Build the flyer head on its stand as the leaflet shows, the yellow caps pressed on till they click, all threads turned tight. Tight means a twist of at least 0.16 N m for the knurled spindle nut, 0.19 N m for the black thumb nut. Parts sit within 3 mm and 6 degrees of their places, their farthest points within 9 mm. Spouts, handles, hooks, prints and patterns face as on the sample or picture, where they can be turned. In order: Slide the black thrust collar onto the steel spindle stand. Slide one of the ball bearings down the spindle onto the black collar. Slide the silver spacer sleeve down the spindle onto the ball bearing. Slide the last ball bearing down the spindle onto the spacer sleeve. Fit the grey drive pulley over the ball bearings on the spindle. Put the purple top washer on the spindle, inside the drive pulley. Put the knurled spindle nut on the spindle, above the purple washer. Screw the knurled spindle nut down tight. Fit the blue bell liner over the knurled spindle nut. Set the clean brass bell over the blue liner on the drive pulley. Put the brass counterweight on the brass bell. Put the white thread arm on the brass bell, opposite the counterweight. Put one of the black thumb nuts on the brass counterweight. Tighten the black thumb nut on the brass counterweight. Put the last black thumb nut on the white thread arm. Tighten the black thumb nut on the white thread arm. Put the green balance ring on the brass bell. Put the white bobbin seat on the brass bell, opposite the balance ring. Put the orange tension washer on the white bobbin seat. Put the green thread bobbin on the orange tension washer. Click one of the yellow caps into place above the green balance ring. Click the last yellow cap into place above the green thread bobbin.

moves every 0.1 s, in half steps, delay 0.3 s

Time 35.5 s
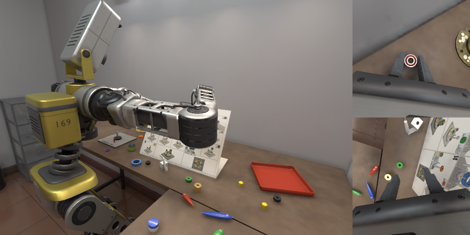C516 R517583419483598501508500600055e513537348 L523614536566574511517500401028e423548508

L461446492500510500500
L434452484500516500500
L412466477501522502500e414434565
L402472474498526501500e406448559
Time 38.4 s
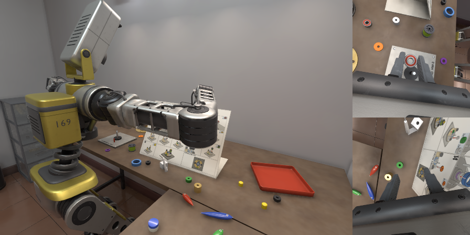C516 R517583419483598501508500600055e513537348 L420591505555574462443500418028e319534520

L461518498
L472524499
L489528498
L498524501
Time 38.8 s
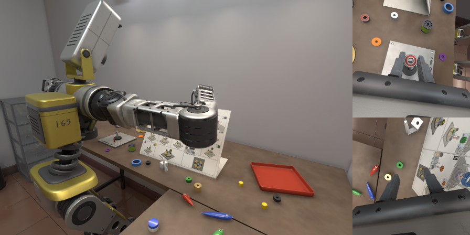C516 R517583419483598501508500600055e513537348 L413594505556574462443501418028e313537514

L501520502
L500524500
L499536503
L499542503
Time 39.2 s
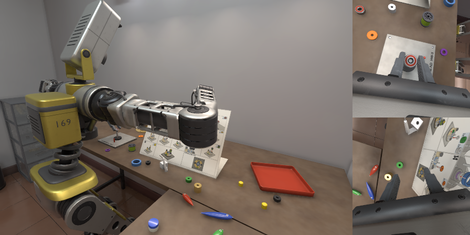C516 R517583419483598501508500600055e513537348 L412599505555574462443500418028e313537514

L500542500e515506512
L498536501501500502500e511508509
Re500502500 L499528503e509506508
L499518503
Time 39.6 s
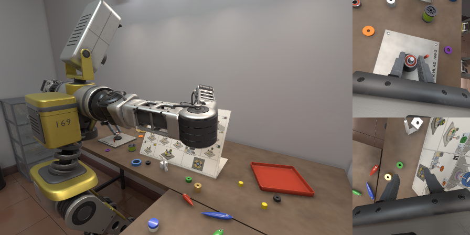C516 R517583419483598501508500600055e513537348 L412606505556574462443501418028e315538516

hold
hold
L500500500500500500500
hold
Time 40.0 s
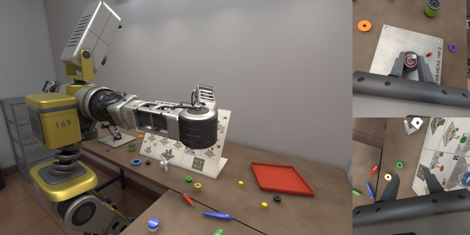C516 R517583419483598501508500600055e513537348 L412609505555574462443500418028e317539517

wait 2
L500500500500500500510
L500500500500500500507
hold
L501492502
L501480502
L500456500
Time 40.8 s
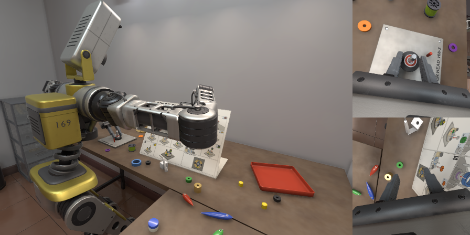C516 R517583419483598501508500600055e513537348 L412609505555574462443500418035e316539517

L500432500501500502500
L509428514504506507500
L521440531508514510500
L532466546511520515500
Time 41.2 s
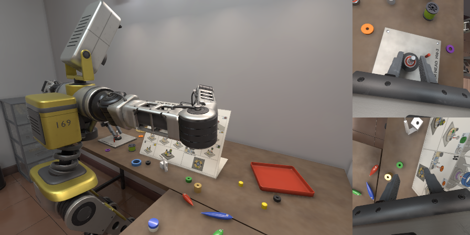C516 R517583419483598501508500600055e513537348 L412602505555574462443500418035e314538515

L539494552514524516500
L539508554517526518500
L540510556518526517500
L541510558520526514500
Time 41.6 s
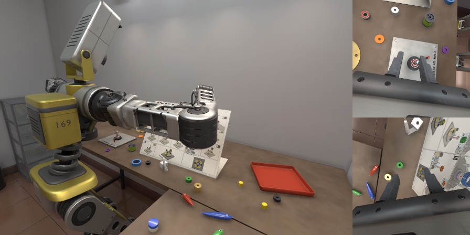C516 R517583419483599501508500600055e513537348 L417592513544581462434500425035e326533524

L539510559520526514500
L539508559520526514500
L539508559521524512500
L539510561523524511500
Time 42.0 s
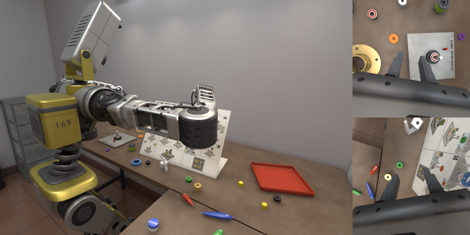C516 R517583419483599501508500600055e513537348 L426594525526591466420500440035e345528532

L541508560523526511500
L541508560522526509500
L541508560524524509500
L542508562523524507500e572494495
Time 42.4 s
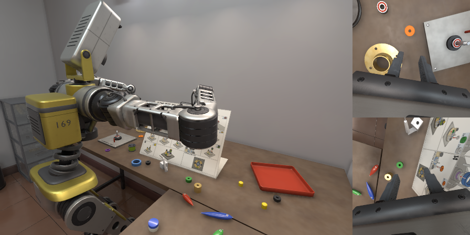C516 R517583419483599501508500600055e513537348 L435596539511597478410500457035e362527535

L544506561523526507500
L544506561525526504500
L544506561524526502500
L544506561526526502500
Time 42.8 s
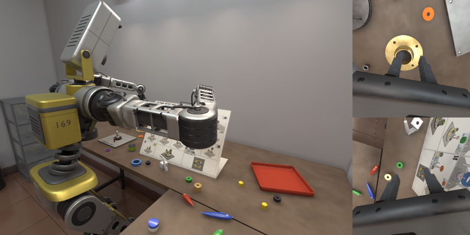C516 R517583419483599501508500600055e513537348 L444597552501600493403500475035e378526534

L544506561526526502500
L546506562525524500500
L546506562525524498500
L545512559525524498500
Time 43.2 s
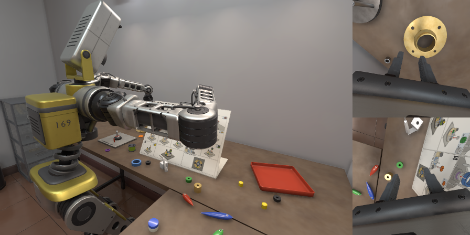C516 R517583419483599501508500600055e513537348 L454599565499599512400500495035e391529531

L541518554522524497500
L527524537516516497500
L512526517
L504518505
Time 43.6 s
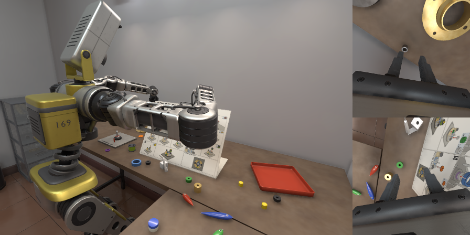C516 R517583419483599501508500600055e513537348 L464601578504596529401500513035e401535527

hold
hold
L500510500
L501522502
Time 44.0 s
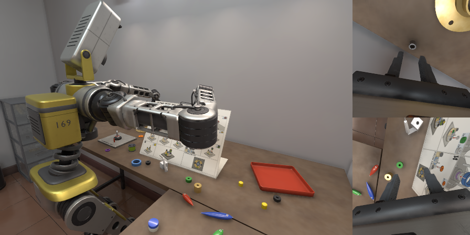C516 R517583419483598501508500600055e513537348 L466605582506594533402500518035e404538526

L501534502
L501538502
L500532500
L500522500
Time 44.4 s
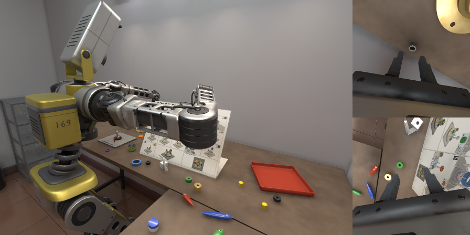C516 R517583419483598501508500600055e513537348 L466608582506594533402500518035e405541525

L500510500
hold
hold
L500500500500500500465
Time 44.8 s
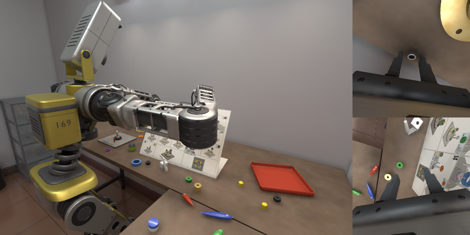C516 R517583419483598501508500600055e513537348 L466614583506594533402500518035e406544524

hold
hold
L500500500
hold
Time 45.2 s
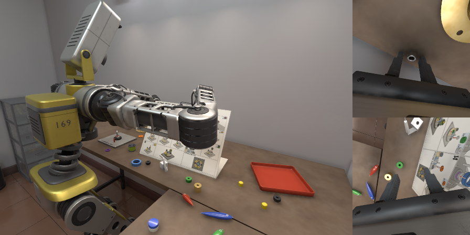C516 R517583419483598501508500600055e513537348 L467614582506594534402500518017e406544524

hold
L500486500
L497472497
L485458480500492500500
L470452462500486500500
L452458440500478500500e436428528
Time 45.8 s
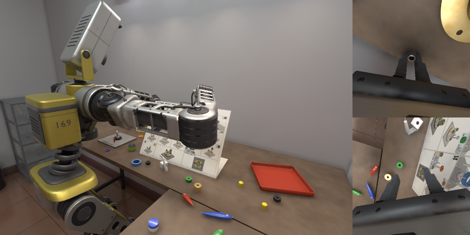C516 R517583419483598501508500600055e513537348 L467612582506594534402500518017e405542525

L438474422500470500500e433430521
L432482411498466501500
L431484409498466501500
L431484409498466501500
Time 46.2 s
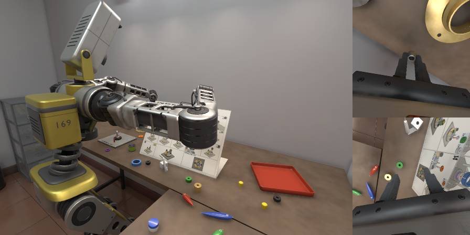C516 R517583419483598501508500600055e513537348 L459604572502594535400501505017e391527531

L429482410498464501500
L429482408499464503500
L431484409499466503500e471468495
L431484409498466501500
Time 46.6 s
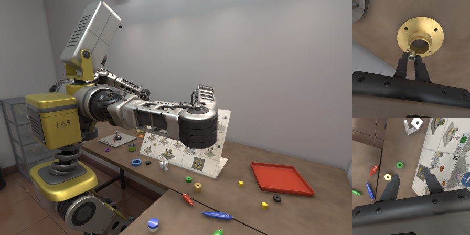C516 R517583419483598501508500600055e513537348 L444600552494594534402501480017e380518532

L431484407498464501500
L431484409499464503500
L433484409499466503500
L437484414500468500500e487480494
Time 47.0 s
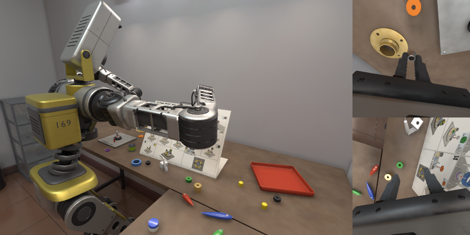C516 R517583419483598501508501600055e513537348 L428596532486594531410501455017e373512531

L441486421500470500500e491480492
L460496444498478501500
L479510469498488501500
L492512488
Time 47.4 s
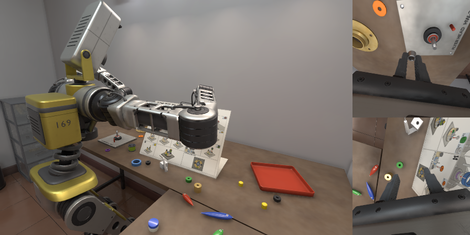C516 R517583419483598501508500600055e513537348 L414592513478594527424501435017e369508530

L497506497
hold
hold
L502510499
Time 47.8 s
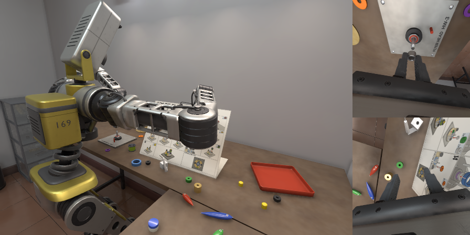C516 R517583419483598501508500600055e513537348 L410594507476594524430500429017e370509530

L502518499
L500520500
L500518500
L500520500
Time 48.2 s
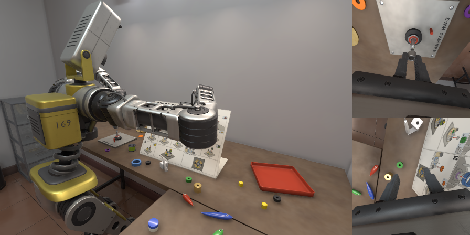C516 R517583419483598501508500600055e513537348 L410596507476594524429500429017e371510531

L500524500
L500532500
L500536500
L500532500
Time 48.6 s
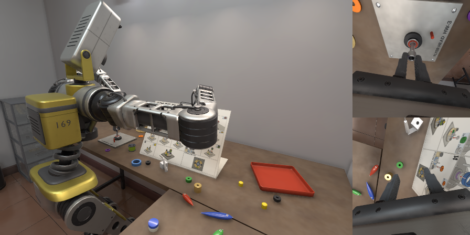C516 R517583419483598501508500600055e513537348 L410600507476594524430500429017e373513531

L500524500
L500512500
hold
hold
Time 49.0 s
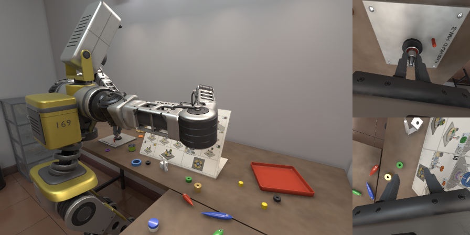C516 R517583419483598501508500600055e513537348 L410607507476594524429500429017e375517533

L500500500
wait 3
L500500500500500500510
L500500500500500500507
hold
hold
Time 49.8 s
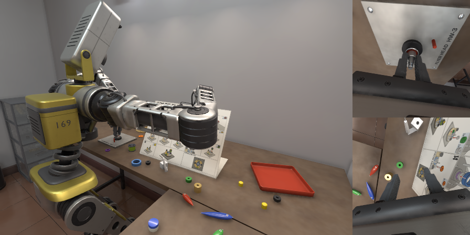C516 R517583419483598501508500600055e513537348 L409607507476594524429500429021e375517533

L500496500
L500488500
L500472500
L500450500
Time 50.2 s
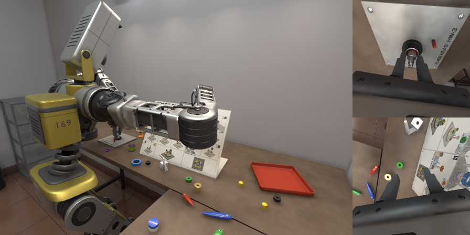C516 R517583419483598501508500600055e513537348 L409607507476594524429500429024e375517533

L511438502498498501520
L542444511494498496500
L568466519493498492500
L586494524490498491500
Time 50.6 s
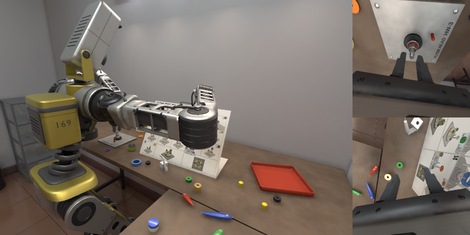C516 R517583419483599501508500600055e513537348 L410597507476594524430500429043e371512531

L596514527488496489500e546514499
L596520529489496487500e548520499
L596522529489498487500
L598522526489498487500
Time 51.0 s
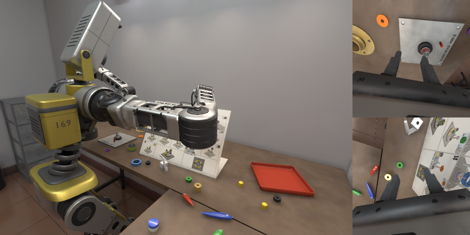C516 R517583419483599501508500600055e513537348 L428594512482597516432499427044e377512531

L598522526489496487500
L598520528489496485500
L591522526489496487500
L577528522492498488500
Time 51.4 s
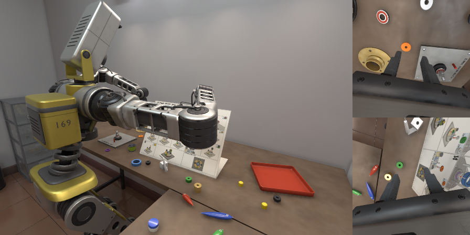C516 R517583419483599501508500600055e513537348 L449598518491599507433499425044e388519530

L558532516495498491500
L528532509
L509524501
L500512500
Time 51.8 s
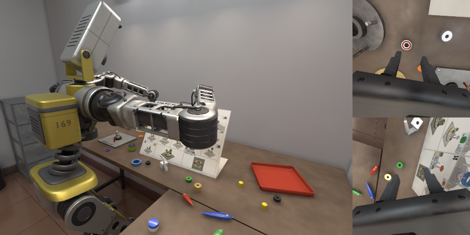C516 R517583419483599501508500600055e513537348 L466604523499600500435499424044e398528528

hold
hold
hold
L501508502
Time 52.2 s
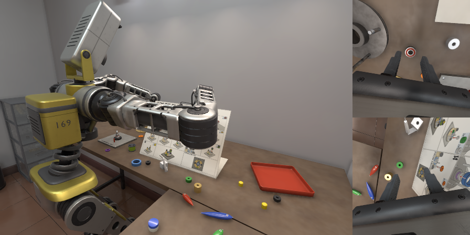C516 R517583419483598501508500600055e513537348 L467607523500600500435500424044e399530528

L501520502
L501532502
L501536502
L498530501
L500520500
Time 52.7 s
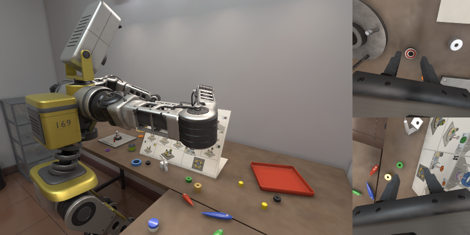C516 R517583419483598501508500600055e513537348 L468611524500600500435500424044e400532528

L500510500
hold
L500500500
L500500500499500498460
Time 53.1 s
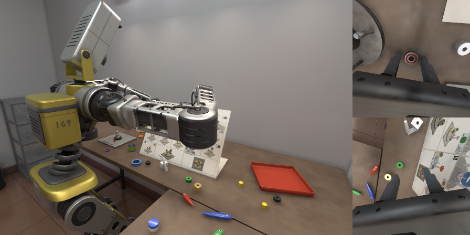C516 R517583419483598501508500600055e513537348 L467616524500600500435500424044e400535527

L500500500499500498460
L500500500500500500460
hold
hold
hold
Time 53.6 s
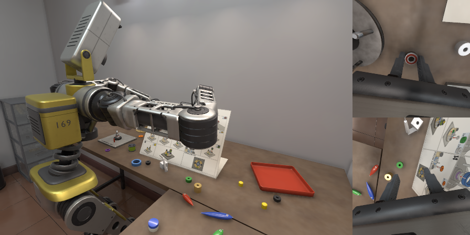C516 R517583419483598501508500600055e513537348 L467616524500600500435500424028e400535528

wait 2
L500488500
L497476499
L484458497e481466506
L468448492500502500500
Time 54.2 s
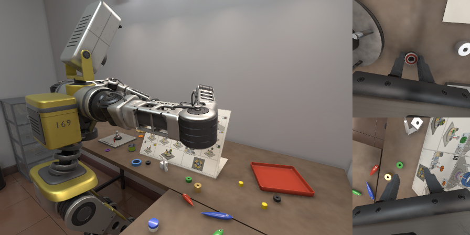C516 R517583419483598501508500600055e513537348 L467615524500600500435500424028e400534528

L440454484
L417466479500502500500
L408472476498504501500
L408476476499504503500
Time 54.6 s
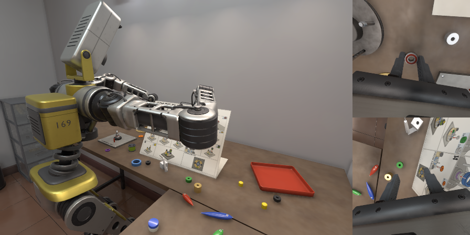C516 R517583419483598501508500600055e513538348 L460606522500600500434501425028e392527530

L408478476499504503500
L405476475
L405476475500504500500e413480498
L408476476
